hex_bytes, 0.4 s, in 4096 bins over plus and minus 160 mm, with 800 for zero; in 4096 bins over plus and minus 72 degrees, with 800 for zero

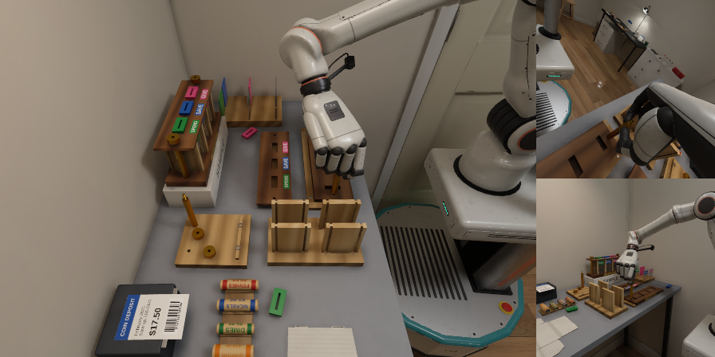R 150 513 489, 3 100 -7, 43 -7 -90, 1, tips 24 50 154, 26 79 157, 9 64 89, -14 61 79, -31 59 72. Base. Camera 620, -2 73 68, 100 3 0

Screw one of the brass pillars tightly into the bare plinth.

7FE7FE828800800800FFF800800800800800800800800800800800800800800800800800800
